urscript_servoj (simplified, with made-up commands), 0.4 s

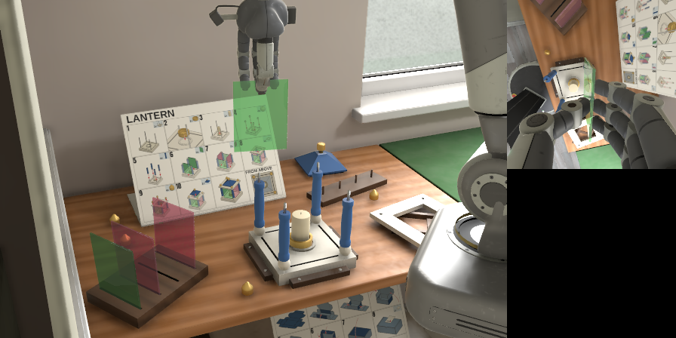R joints 7 10 -9 94 -26 84 14, 558 -153 404, 7 -8 -99, 58 -81 10, 0, tips 0 -12 175, 30 9 178, 0 9 178, -30 9 177. Torso joints 776. Base. Camera 22 922 793, 41 -80 -44, -89 -45 -1
servoj([0.1274, 0.1742, -0.1616, 1.6432, -0.4530, 1.4684, 0.2511])
rq_move(255)
set_thumb([0.000, -0.012, 0.175])
set_index([0.030, 0.009, 0.178])
set_middle([0.000, 0.009, 0.178])
set_ring([-0.030, 0.009, 0.177])
set_torso([0.776])
set_base([0.000, 0.000, 0.0000])

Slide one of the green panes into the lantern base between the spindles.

servoj([0.2348, 0.1542, -0.1979, 1.8182, -0.3487, 1.2484, -0.0312])
set_thumb([0.000, 0.005, 0.167])
set_index([0.030, 0.000, 0.174])
set_middle([0.000, 0.000, 0.174])
set_ring([-0.030, 0.001, 0.174])
